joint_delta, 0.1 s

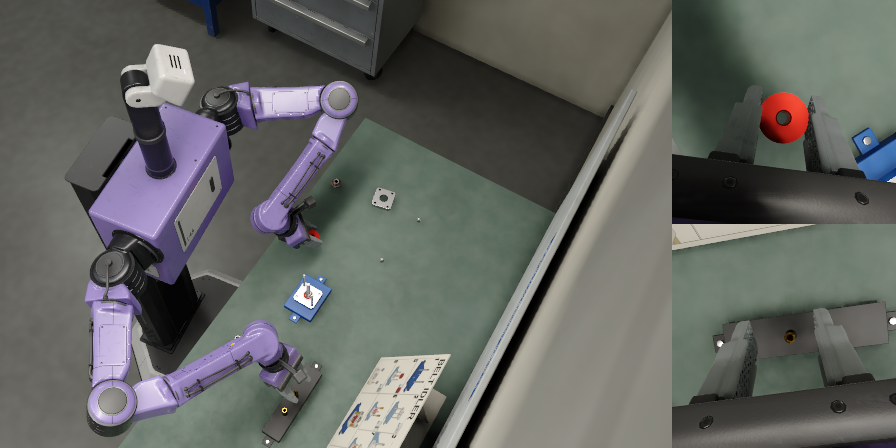R joints 100 67 66 127 35 79 53, 492 -249 110, 45 -6 -89, -13 -99 0, 48. L joints 100 30 55 137 18 116 115, 354 163 68, 42 39 -82, 67 -74 0, 37. Torso joints 814. Base. Camera 706 -690 1775, -16 47 -87, 92 38 4

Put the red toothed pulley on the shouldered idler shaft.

L528492510516500457434490 B500500500
